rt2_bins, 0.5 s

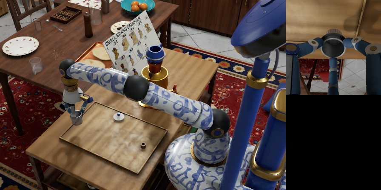R 660 106 124, 0 0 -100, 48 88 0, 43, tips 0 -30 146, 25 15 146, -25 14 146. Base. Camera -138 959 1209, 36 -67 -65, -88 -48 0

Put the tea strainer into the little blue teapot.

0 104 83 209 128 128 123 204 128 128 128 128 128 128 128 128 128 128 128 128
